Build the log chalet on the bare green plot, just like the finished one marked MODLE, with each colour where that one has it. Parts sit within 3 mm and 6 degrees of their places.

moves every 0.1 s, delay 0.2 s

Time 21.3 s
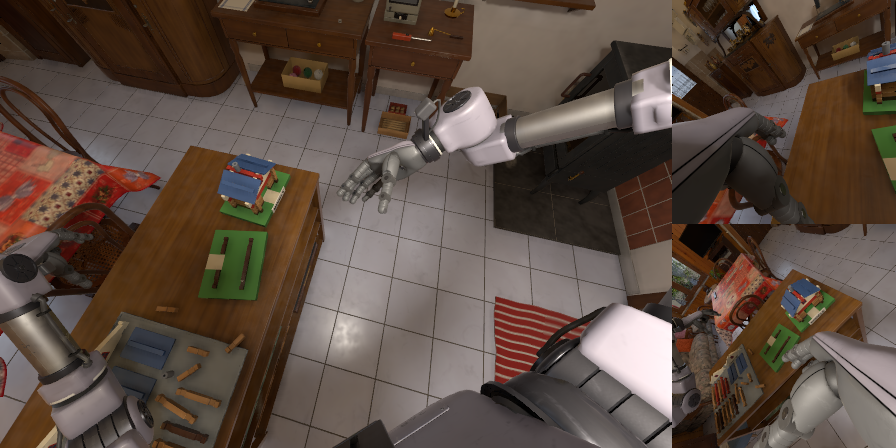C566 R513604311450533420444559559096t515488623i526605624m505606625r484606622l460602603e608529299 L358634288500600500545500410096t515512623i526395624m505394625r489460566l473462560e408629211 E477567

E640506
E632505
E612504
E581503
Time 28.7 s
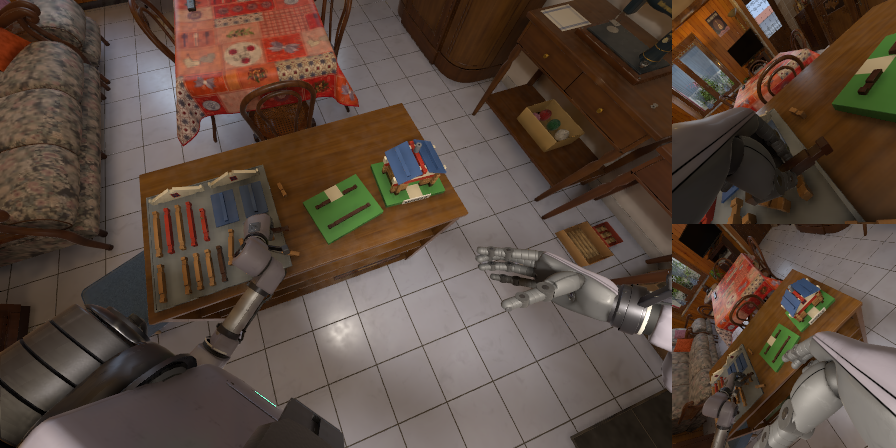C569 R568603264406533497518559579096t515488623i526605624m505606625r484606622l460602603e611528178 L447692317497599515512515402008t515466624i521442626m505443625r488458556l472461551e419647209 E530569

L558499527499531499500
L558500528499531499500
L559500529500530500500
L559499528500529500500
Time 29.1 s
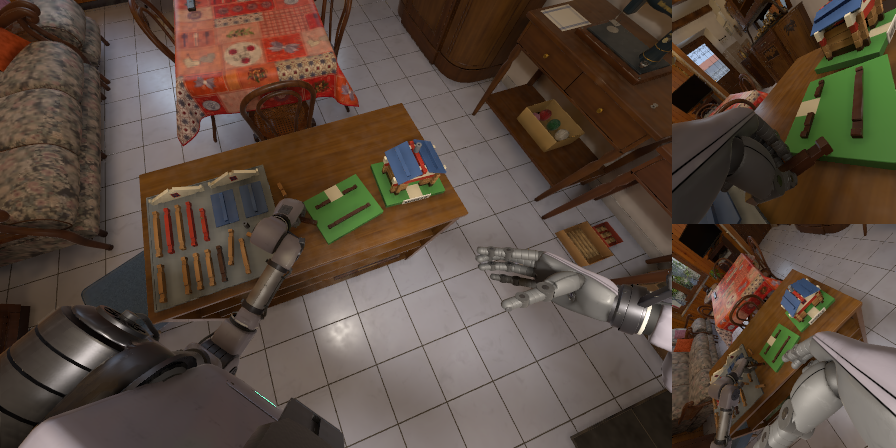C569 R568603264406533497518559579096t515488623i526605624m505606625r484606622l460602603e611528178 L472692329504599514467514407008t515466624i521442626m505443625r488458556l472461551e432652222 E530569

L559499528499529499500
L557499528499527500500
L556499528500525500500
L554500526500520499500
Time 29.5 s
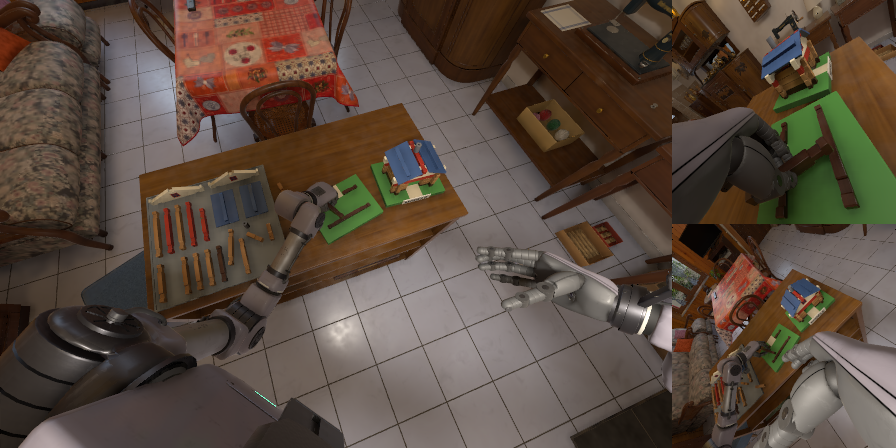C569 R567603264406533497518559579096t515488623i526605624m505606625r484606622l460602603e611528178 L500692343509599509427513432008t515466624i521442626m505443625r488458556l472461551e449651248 E530569

L545502522500512499500
L533506515500507500500
L518507507
L507506502
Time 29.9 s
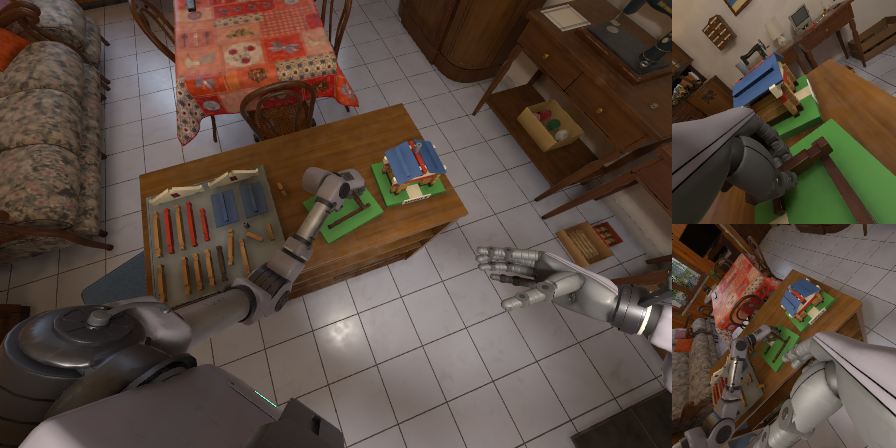C569 R568603264406533497518559579096t515488623i526605624m505606625r484606622l460602603e611528178 L520693352511599507415513450008t515466624i521442626m505443625r488458556l472461551e462644265 E530569

hold
hold
hold
L500501500500500499500
L500504500498501499500
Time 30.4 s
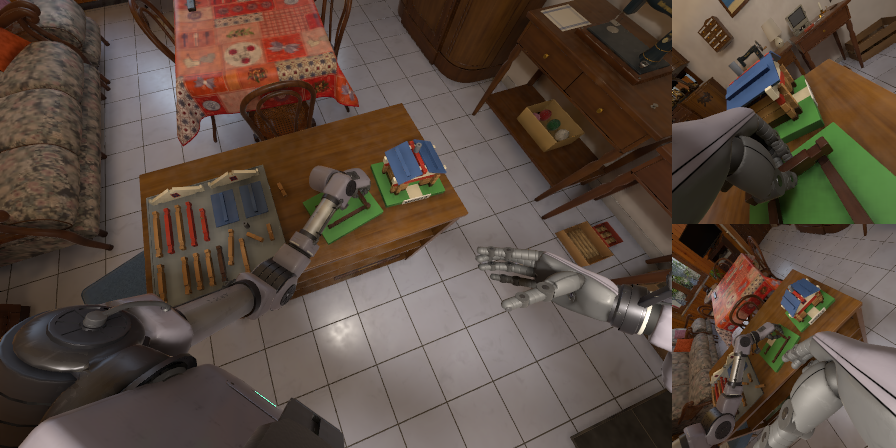C569 R568603264406533497518559579096t515488623i526605624m505606625r484606622l460602603e611528178 L521694353511599507414513450008t515466624i521442626m505443625r488458556l472461551e463643266 E530569

L500506500497502499500
L500505501
L500505501
L500505500
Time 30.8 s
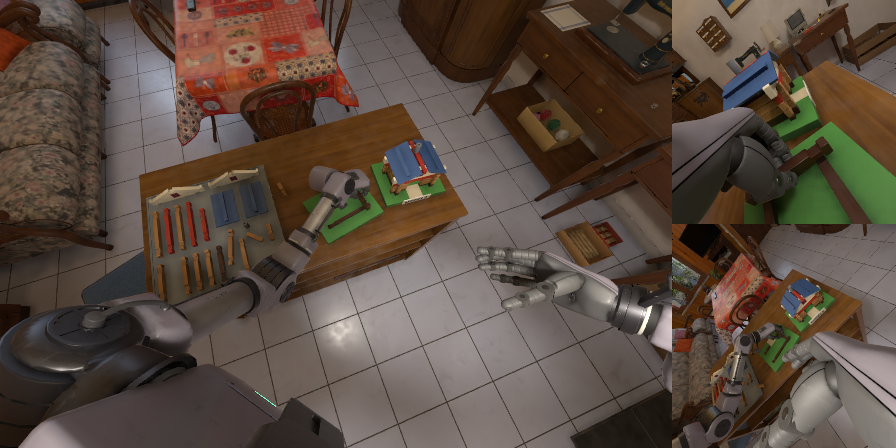C569 R568603264406533497518559579096t515488623i526605624m505606625r484606622l460602603e611528178 L522696353512599504414513451008t515466624i521442626m505443625r488458556l472461551e463643267 E530569

L500505500
L500505500
L500504500
L500502500
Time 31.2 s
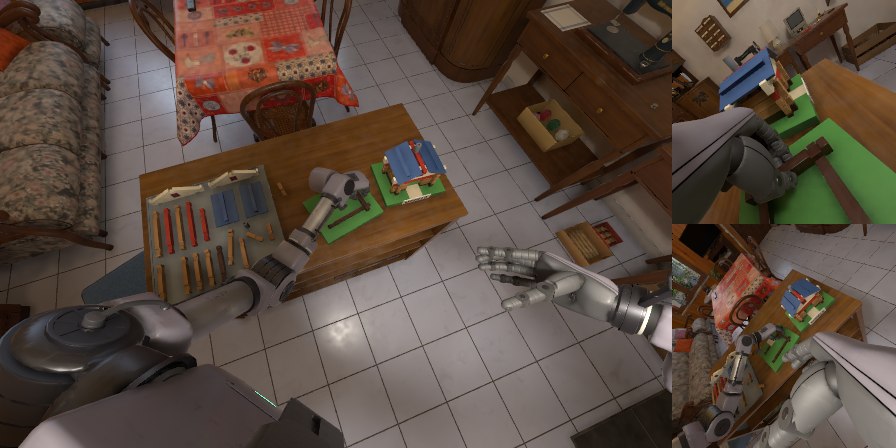C569 R568603264406533497518559579096t515488623i526605624m505606625r484606622l460602603e611528178 L522699353513599504414513451008t515466624i521442626m505443625r488458556l472461551e463642268 E530569

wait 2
Lt502483494i499510497m500507497l500499500
Lt500497499i500502499m500501499l500499500
Lt500501500i500499500m500499500l500501500
Ll500501500
Lt500501500i500499500m500499500
hold
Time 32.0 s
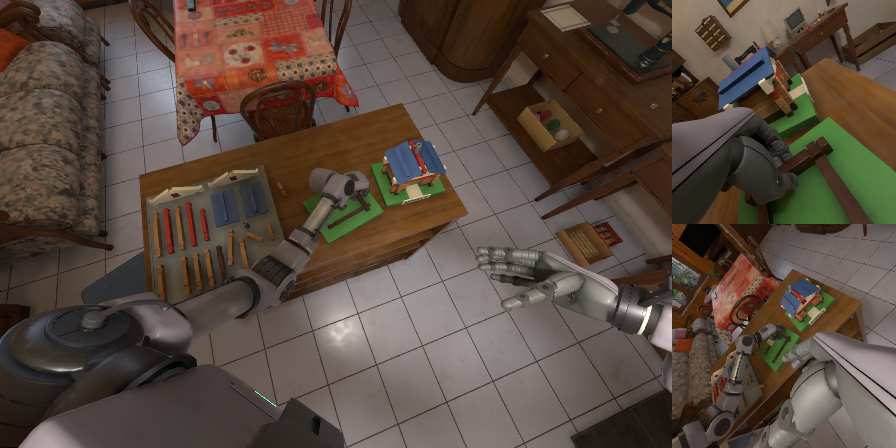C569 R568603264406533497518559579096t515488623i526605624m505606625r484606622l460602603e611528178 L522699353513599504414513451012t515468624i521441626m505441625r488458556l472461551e463642268 E530569

Lt500504500i500496500m500496500
L500500500t500506500i501493500m500494500r500501504l500501503
L500498500t500506500i501495500r500502506l500501505
L500496500t500504500i500499499m500499500r500502506
L499489499t500499500r500501505l500501504
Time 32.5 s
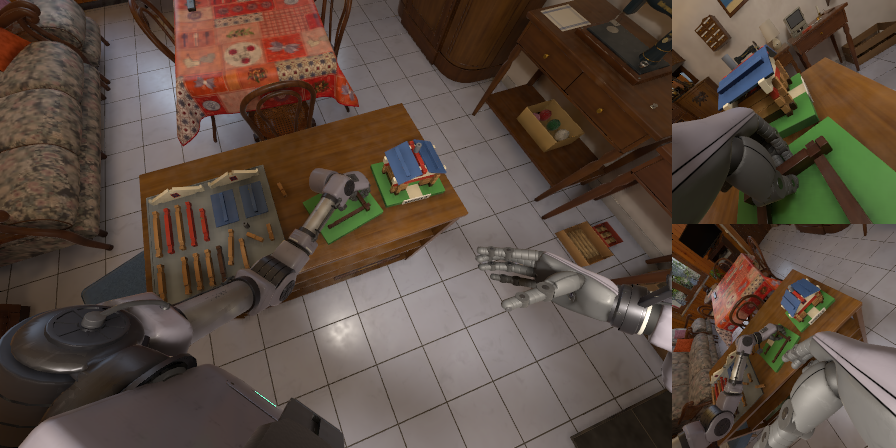C569 R568603264406533497518559579096t515488623i526605624m505606625r484606622l460602603e611528178 L522699353512599504414513451021t515472624i522435626m505436625r488459558l473462553e463642268 E530569

L495483498t500497500r500500504l500500503
L480482492m500499500l500500503
L463485485500501500500m500499500r500500502
L450492478500503499500
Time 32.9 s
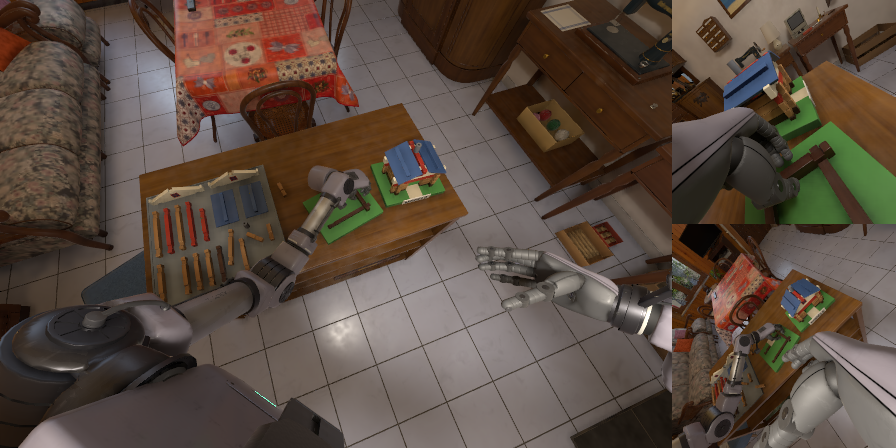C569 R568603264406533497518559579096t515488623i526605624m505606625r484606622l460602603e611528178 L521695352513599504414513451022t515472624i522436625m505436625r489460564l473462558e462643267 E530569

L445497477501504499500
L443500476501505499500
L443501476501505499500
L442501476500505499500
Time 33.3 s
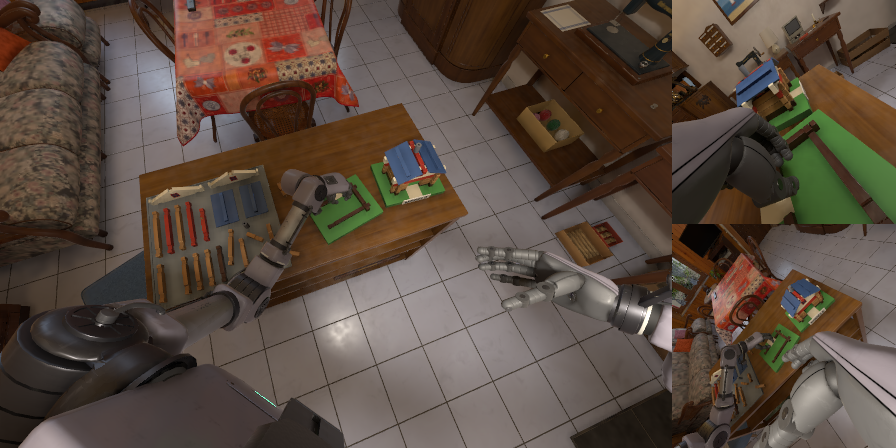C569 R568603264406533497518559579096t515488623i526605624m505606625r484606622l460602603e611528178 L498690343514599505412515455021t515471624i522436625m505435625r489460566l473462559e437651256 E530569

L442501476500505499500
L444501477501504499500
L443502476501504498500
L444502476500505498500
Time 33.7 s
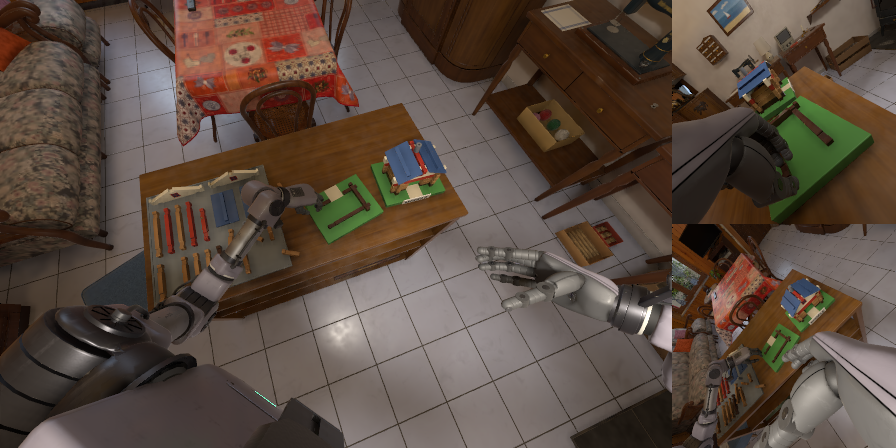C569 R568603264406533497518559579096t515488623i526605624m505606625r484606622l460602603e611528178 L476690334515599506409516461021t515471624i522436625m505435625r489460566l473462559e412648250 E530569

L444501477500505499500
L449501479500504499500
L455501482
L468500487500501499500
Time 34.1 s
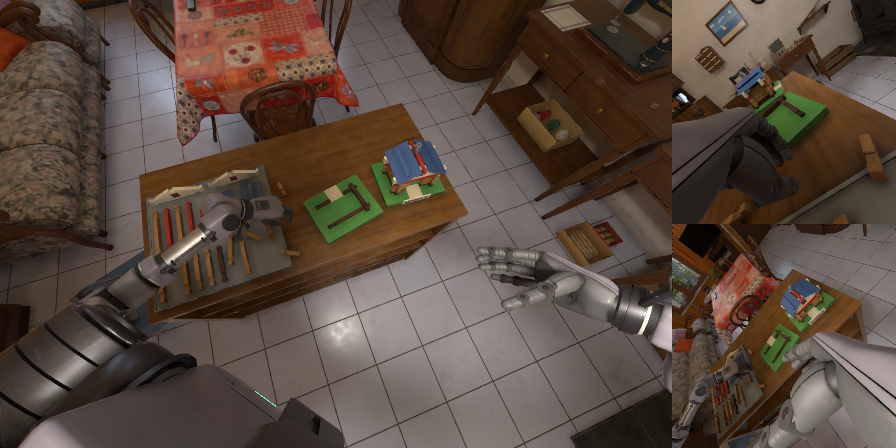C569 R568603264406533497518559579096t515488623i526605624m505606625r484606622l460602603e611528178 L448691321517598506407518468021t515471624i522436625m505435625r489460566l473462559e370619250 E530569

L479500492
L490500496
L497500499
hold
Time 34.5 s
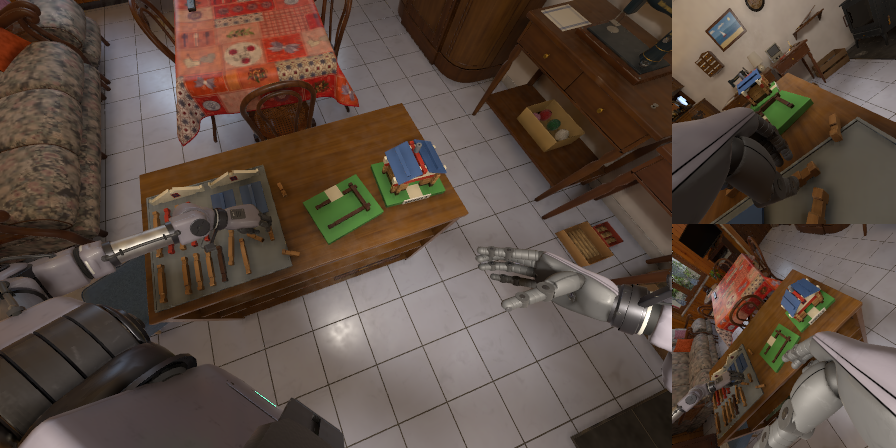C569 R568603264406533497518559579096t515488623i526605624m505606625r484606622l460602603e611528178 L436691316519598506407519470021t515471624i522436625m505435625r489460566l473462559e361603256 E530569

hold
B496501501
B486506502
B473511504
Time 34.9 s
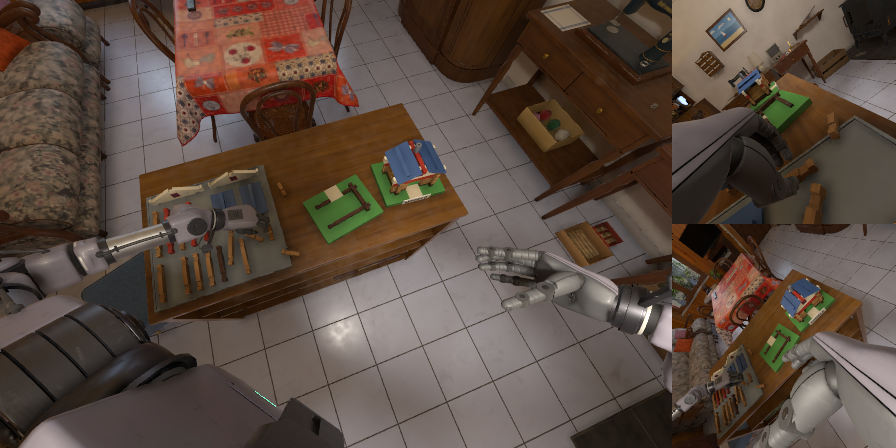C569 R568603264406533497518559579096t515488623i526605624m505606625r484606622l460602603e611528178 L435691316519598506407519470021t515471624i522436625m505435625r489460566l473462559e361601257 E530569

B460516505
B452519506
B448521507
B451520507
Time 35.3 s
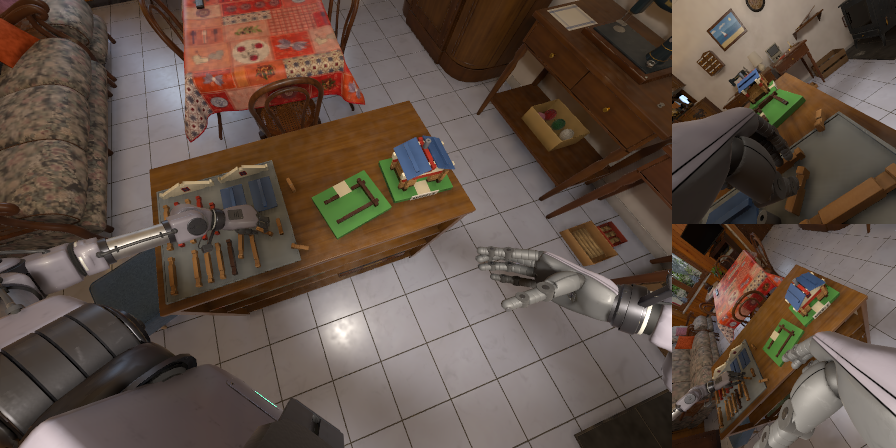C569 R563603262406534496518559579096t515488623i526605624m505606625r484606622l460602603e604527175 L431691314519598506407519469021t515471624i522436625m505435625r489460566l473462559e353602252 E530569

B458517506
B470512504
B485506502
hold
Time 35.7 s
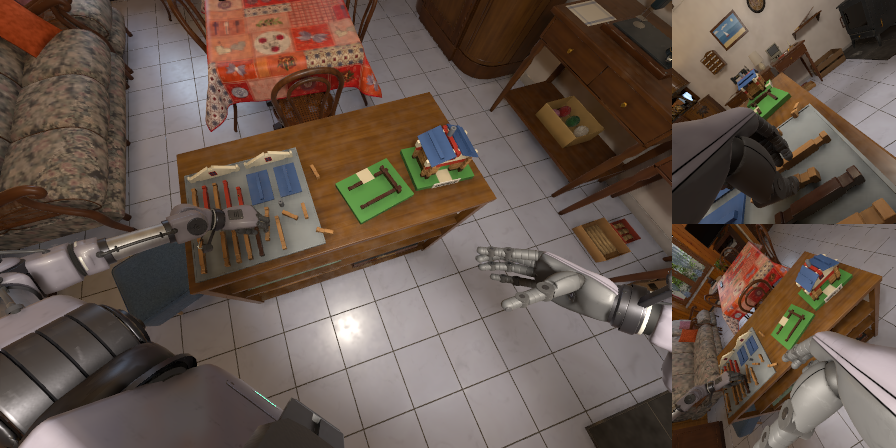C569 R564604265406533495517559579096t515488623i526605624m505606625r484606622l460602603e607528180 L431692316518598506407519468021t515471624i522436625m505435625r489460566l473462559e357603255 E530569

hold
hold
hold
hold
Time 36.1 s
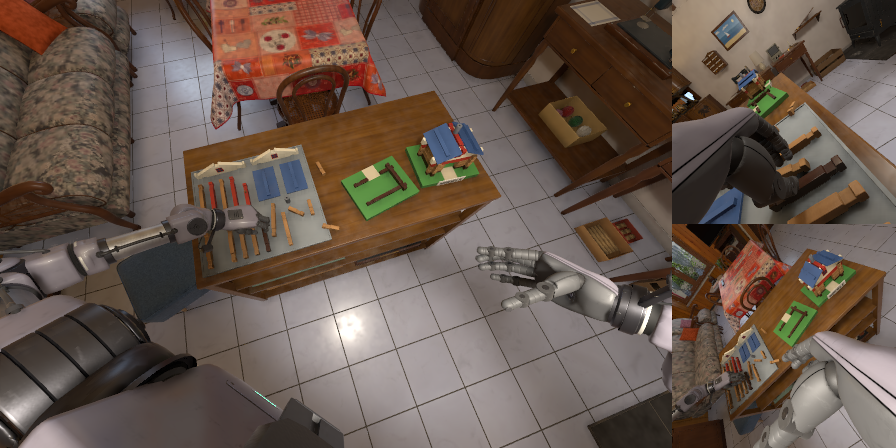C568 R566603266406533497519559579096t515488623i526605624m505606625r484606622l460602603e609527180 L434691319519598506407519470021t515471624i522436625m505435625r489460566l473462559e360601261 E530569

L500505500
L501510500
L502515500
L501518500
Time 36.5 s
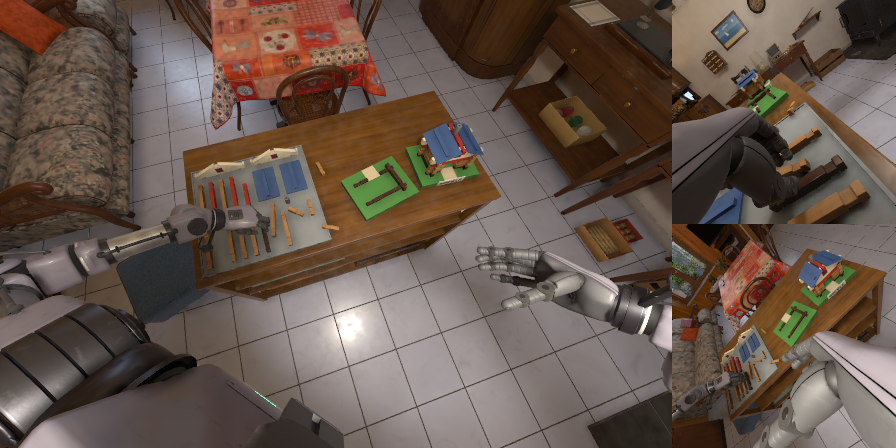C569 R568604267406533497518559579096t515488623i526605624m505606625r484606622l460602603e610529181 L436694320519598506407519470021t515471624i522436625m505435625r489460566l473462559e362607259 E530569

L501518500500501500500
L500516500
L500512500
L500507500t500499500m500502500
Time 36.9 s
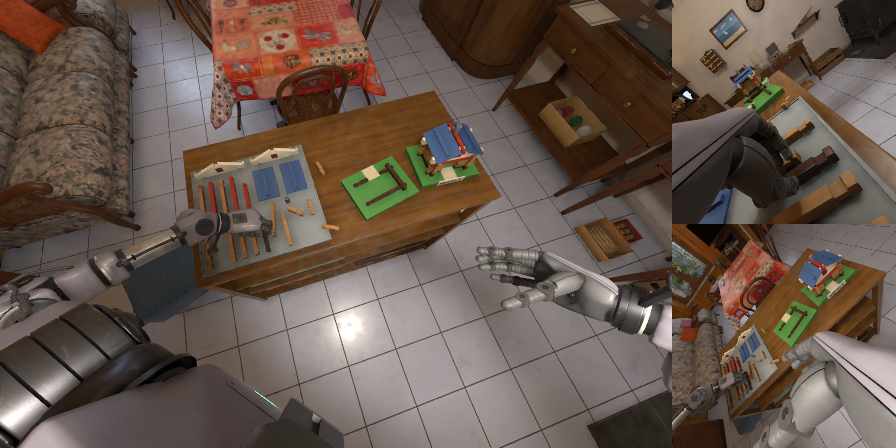C568 R566603266406533497518559579096t515488623i526605624m505606625r484606622l460602603e609527180 L435700319519598505406520471021t515471624i522436625m505435625r489460566l473462559e366616253 E530569

L500503500t500496500i500503500m500505500
hold
Lt500496500i500503500m500505500
Lt500496500i500503500m500505500
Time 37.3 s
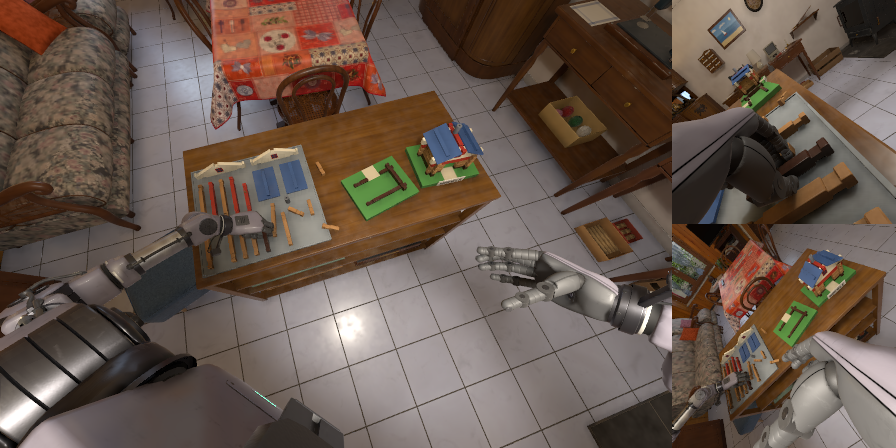C568 R566603266406533497518559579096t515488623i526605624m505606625r484606622l460602603e609527180 L435703319519598505406520471018t515470624i522436625m505437625r489460566l473462559e367618252 E530569

Lt500501500i500503500m500501500
Li500504500
Lt500494499i500501500m500504499
L500498501t502482494i500505498m500509496r500500498l500500498
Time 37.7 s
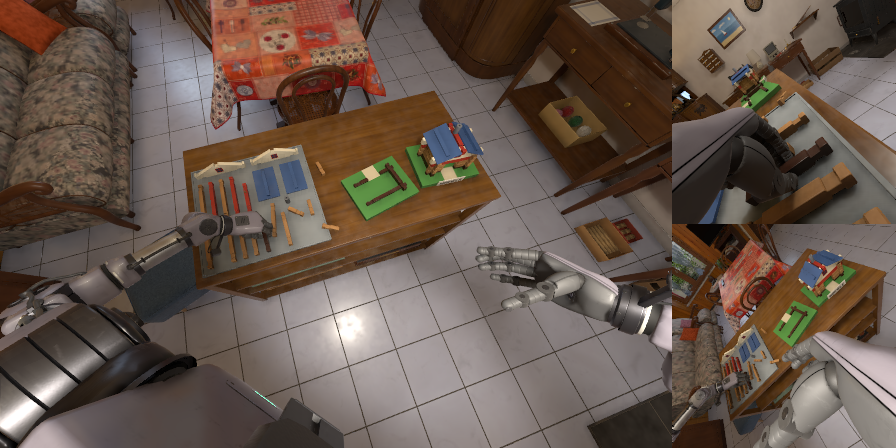C568 R566603266406533497518559579096t515488623i526605624m505606625r484606622l460602603e609527180 L435703319519598505406519471013t515468625i522440625m505441626r489460566l473462559e367618252 E530569

L501489501t503473490i499510496m500513494r500500497
L505480503t503472488i499512495m500514493r500500497l500500497
L521477510500499500500i499513495r500500497
L540479517500498500500m500514493r500500497l500500498
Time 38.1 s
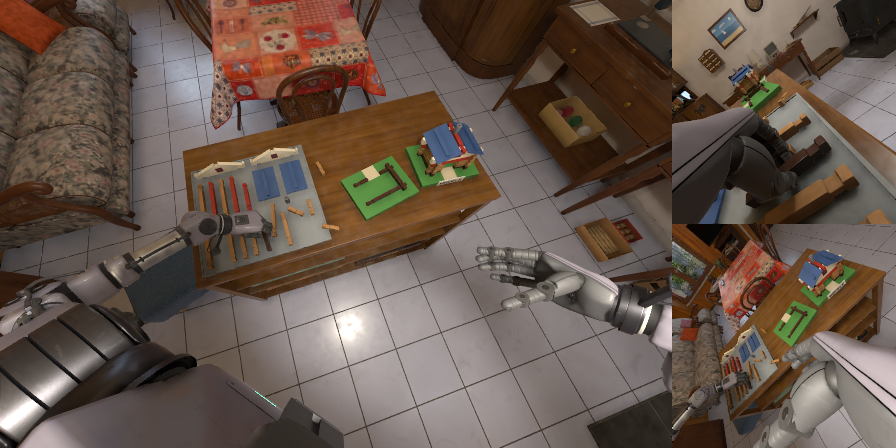C568 R566603266406533497518559579096t515488623i526605624m505606625r484606622l460602603e609527180 L435699319518598505406519471009t515465624i522441625m505442625r489460564l473462558e365614254 E530569

L554485522500497501500r500500497l500500498
L557493525500496501500t503474489r500500497l500500498
L562497527500495501500
L560498527500496502500r500499498l500499498
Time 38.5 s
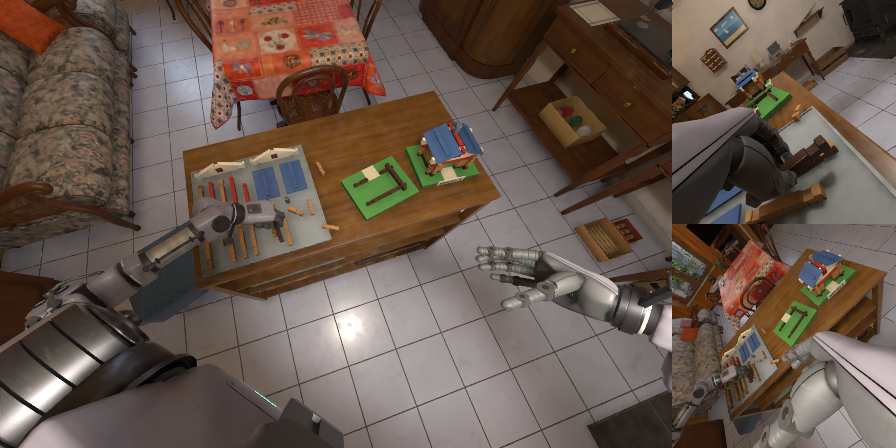C568 R566603266406533497518559579096t515488623i526605624m505606625r484606622l460602603e609527180 L453692327517598506407518468008t515465624i522441625m505442625r489460560l473462555e384635252 E530569

L561499527500496501500
L560499527500496501500
L561499527500495502500r500499498l500499498
L560499527500495502500
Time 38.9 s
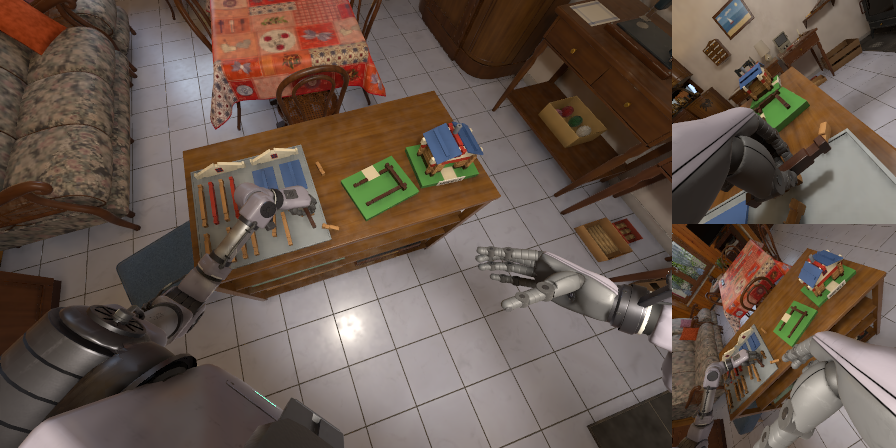C568 R566603266406533497518559579096t515488623i526605624m505606625r484606622l460602603e609527180 L480691339516599506409517461008t515465624i522441625m505442625r488459558l473461553e421650257 E530569

L561500527500496501500
L560500527500496501500r500499500l500499500
L555501525501496501500
L548502521501497501500
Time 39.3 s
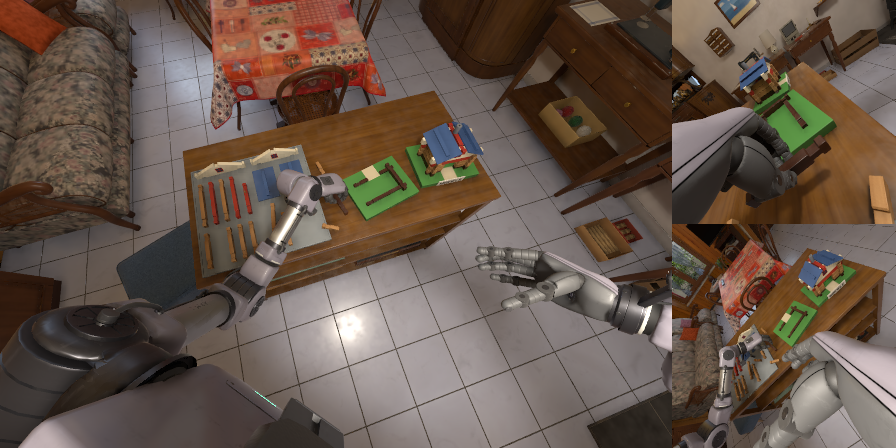C568 R566603266406533497518559579096t515488623i526605624m505606625r484606622l460602603e609527180 L504691349514599505411515456008t515465624i522441625m505442625r488458556l472460551e445648264 E530569

L534506515
L518509509
L504508503
hold
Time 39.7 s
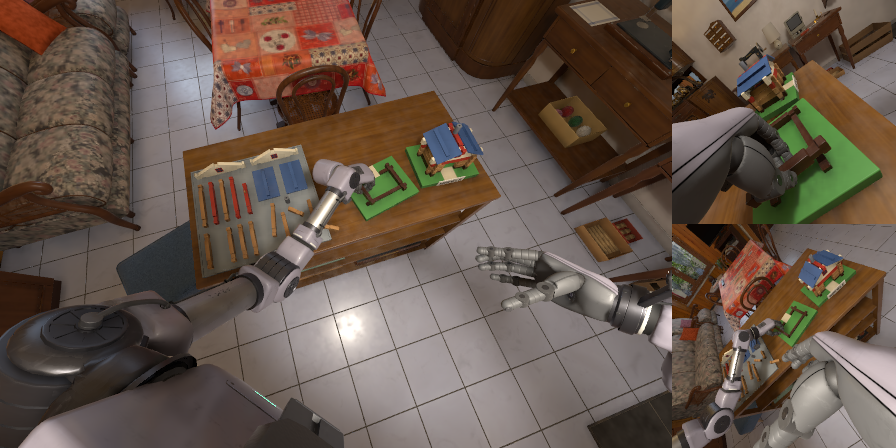C568 R566603266406533497518559579096t515488623i526605624m505606625r484606622l460602603e609527180 L525692359512599506413513453008t515465624i522441625m505442625r488457556l472460551e465640273 E530569

L499501501
hold
hold
hold
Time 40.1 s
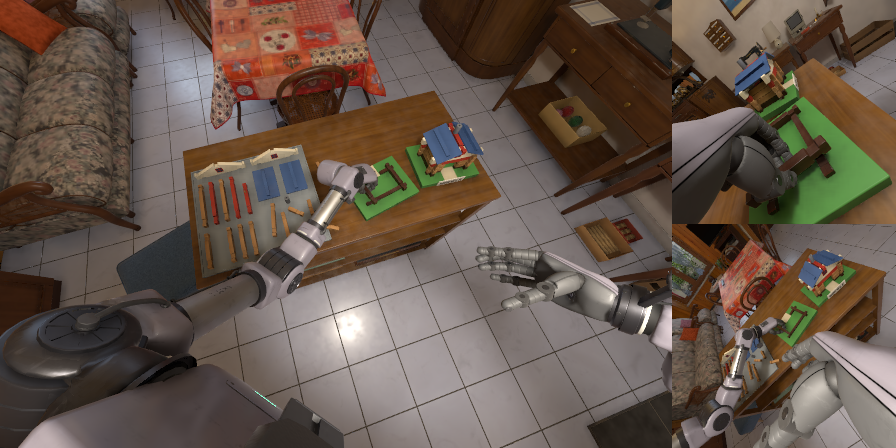C568 R566603266406533497518559579096t515488623i526605624m505606625r484606622l460602603e609527180 L526694359512599506413513453008t515465624i522441625m505442625r488457556l472460551e466639274 E530569

hold
L500501500500502500500
L500503500500504501500
L499505501500505501500
L500505501500504500500
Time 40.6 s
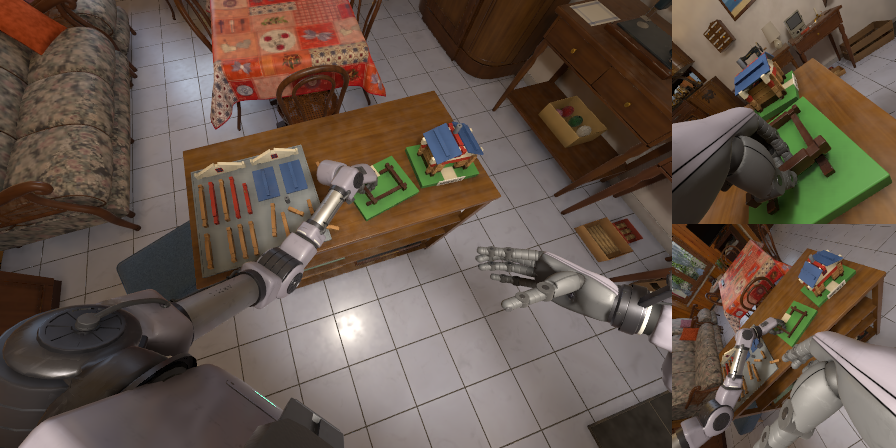C568 R566603266406533497518559579096t515488623i526605624m505606625r484606622l460602603e609527180 L526695359512599506412513455008t515465624i522441625m505442625r488457556l472460551e466638275 E530569

L500506500
L500506499
L499505500
L499505501
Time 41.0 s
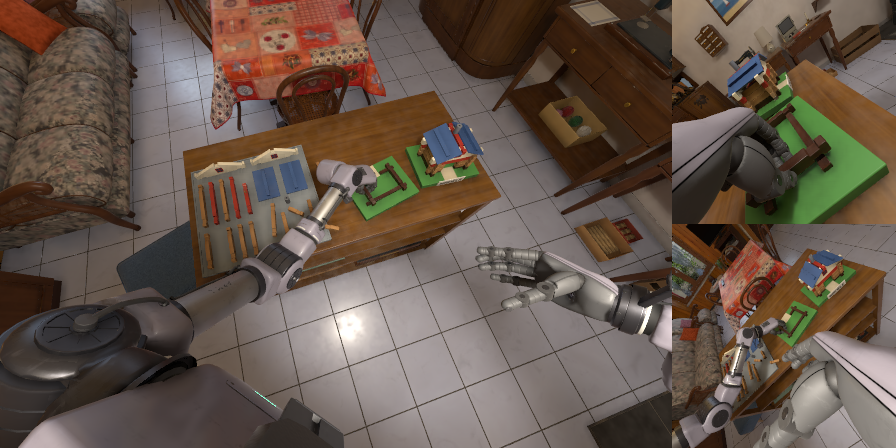C568 R566603266406533497518559579096t515488623i526605624m505606625r484606622l460602603e609527180 L526697359512599506410513459008t515465624i522441625m505442625r488457556l472460551e466637277 E530569

L500504500
hold
hold
Lt501483494i499508497m500510496
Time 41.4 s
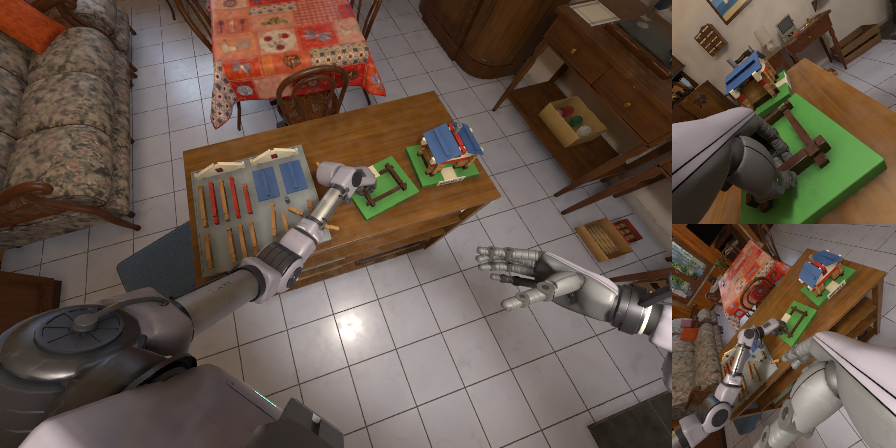C568 R566603266406533497518559579096t515488623i526605624m505606625r484606622l460602603e609527180 L526699360512599506410513458008t515465624i522441625m505442625r488457556l472460551e465637277 E530569

Lt500496499i500502499m500502499
Lt500501500i500499500m500499500
hold
L500501500i500499500m500499500
Lt500501500i500499500
Lt500503500i500496500m500497500
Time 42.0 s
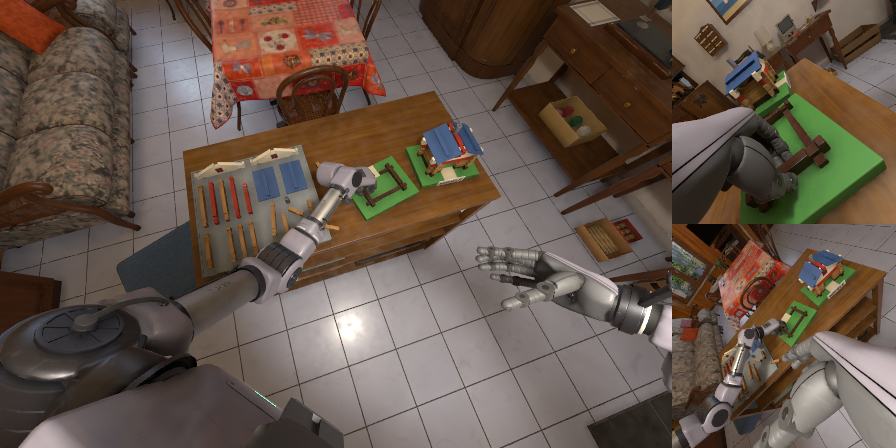C568 R566603266406533497518559579096t515488623i526605624m505606625r484606622l460602603e609527180 L526699359512599506410513458012t515467624i522439625m505441626r488457556l472460551e465637277 E530569

L500499500t500506500i500495500m500493499r500501504l500501503
L500498500t500504500m500495500r500501505l500501504
L500496500i500499500r500501505l500501504
L498489500r500501505l500501504
L493482500500499500500r500501505l500501504
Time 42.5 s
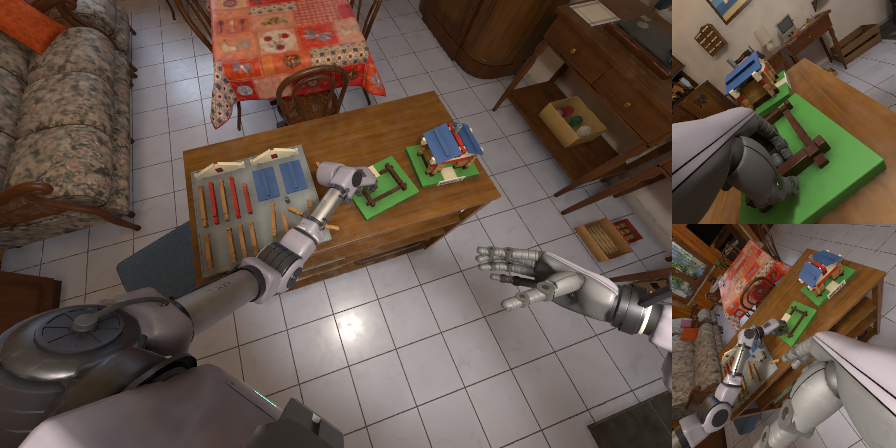C568 R566603266406533497518559579096t515488623i526605624m505606625r484606622l460602603e609527180 L526699359512599506410513458022t515472624i522434625m505435625r488458559l472461554e465637277 E530569

L476481498500494500500l500501503
L457485497500487500500
L444493495499475501500
L439497495499465501500
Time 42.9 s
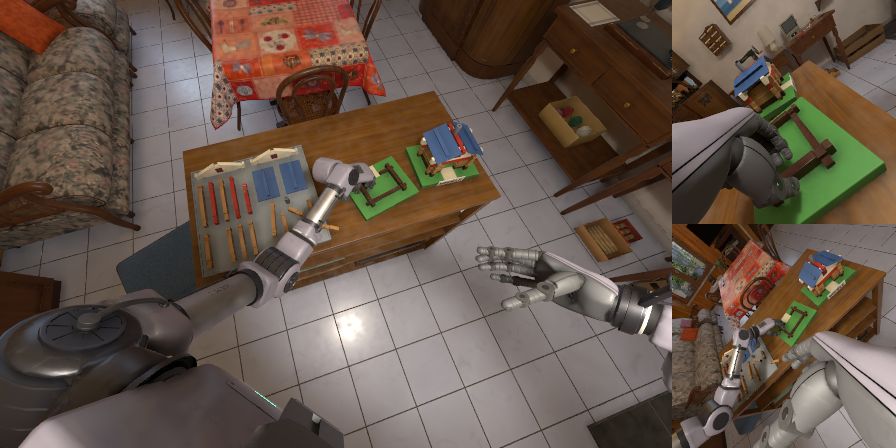C568 R566603266406534497518558579096t515488623i526605624m505606625r484606622l460602603e609527180 L521692359511599506412513455023t515472624i522434625m505434626r489460565l473462559e462640274 E530569

L437500494499460500500
L435501495500459500500
L437501496500460501500
L437500496499460501500
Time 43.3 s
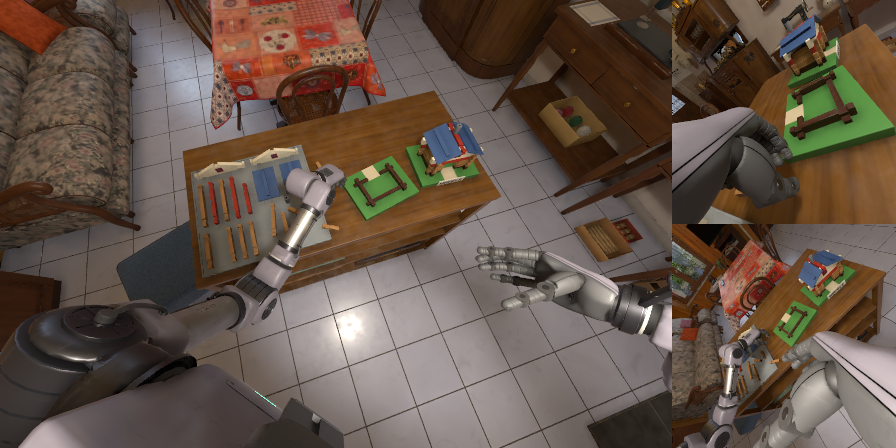C568 R566603266406533497518559579096t515488623i526605624m505606625r484606622l460602603e609527180 L492690357507599510449512415023t515472624i522435625m505434626r489460566l473462559e445651256 E530569

L436500496499459501500
L437501496500459501500
L438501497500460501500
L435501497499459501500
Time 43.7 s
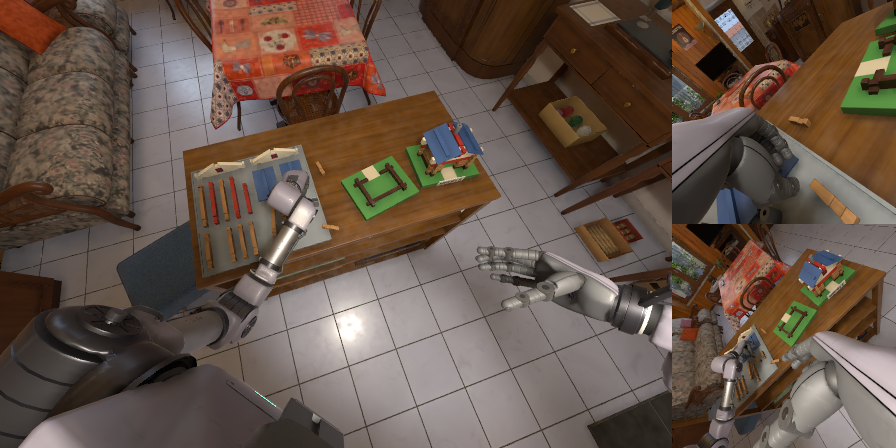C568 R566603266406533497518559579096t515488623i526605624m505606625r484606622l460602603e609527180 L467690355501599510499510401023t515472624i522435625m505434626r489460566l473462559e437652251 E530569

L435501497499459500500
L435501496499459500500
L435501496499459501500
L436500496499459501500
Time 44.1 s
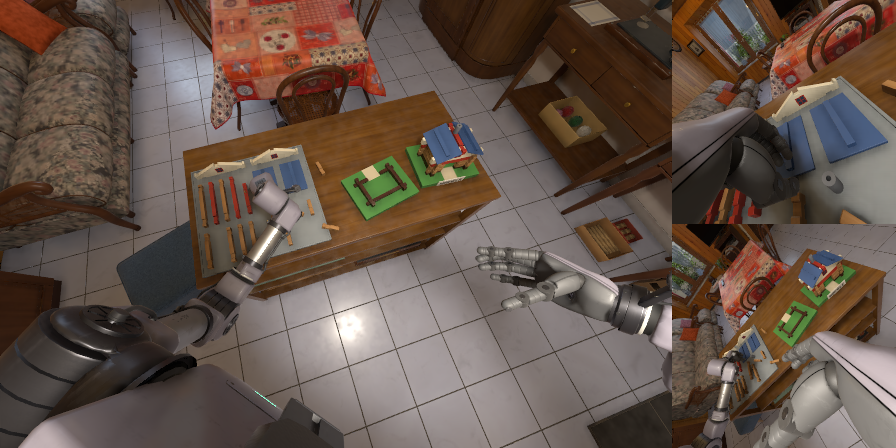C568 R566603266406533497518559579096t515488623i526605624m505606625r484606622l460602603e609527180 L439690354496600508556509418023t515472624i522435625m505434626r489460566l473462559e425651253 E530569

L434500496499458500500
L435500497499459500500
L436501497499460500500
L435502496499461500500
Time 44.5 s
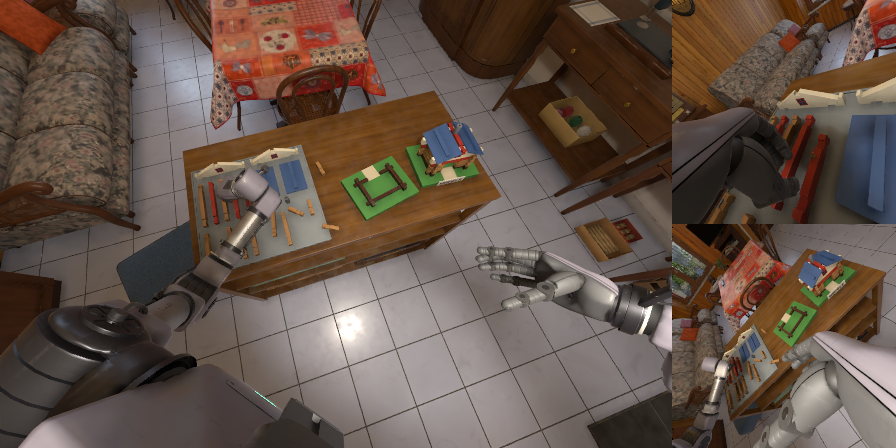C568 R566603266406533497519559579096t515488623i526605624m505606625r484606622l460602603e609527180 L410690352493600503594508466023t515472624i522435625m505434626r489460566l473462559e412646263 E530569

L440503496499469500500
L448506496500479500500
L465510497500488500500
L482512499
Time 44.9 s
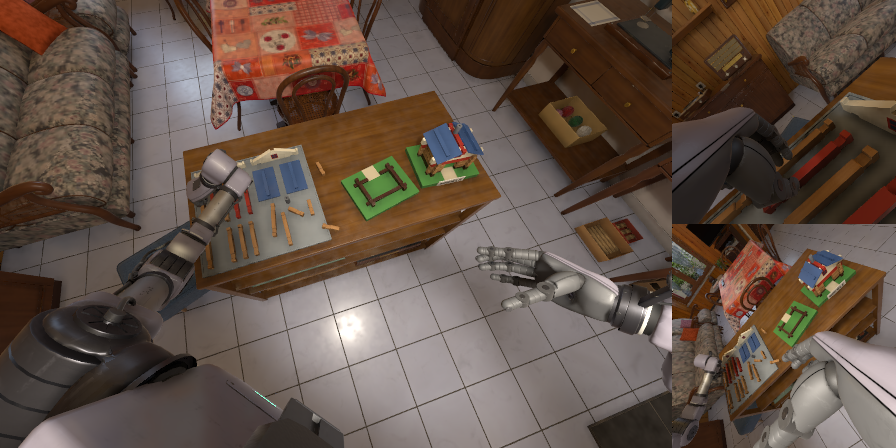C568 R566603266406533497518559579096t515488623i526605624m505606625r484606622l460602603e609528180 L383691350493600499598507520023t515472624i522435625m505434626r489460566l473462559e401637274 E530569

L494509500
hold
hold
hold
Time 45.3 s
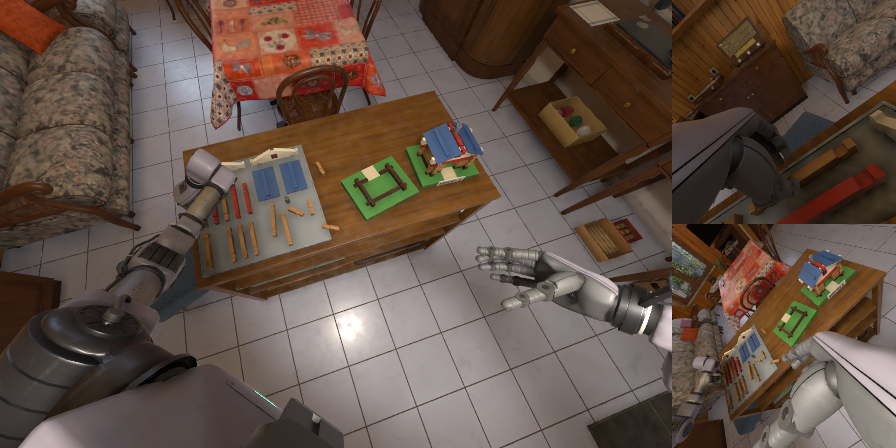C568 R566603266406533497518559579096t515488623i526605624m505606625r484606622l460602603e609527180 L373695349494600498595507530023t515472624i522435625m505434626r489460566l473462559e398634277 E530569

hold
L500505500
L500510501
L500514501
L500515501
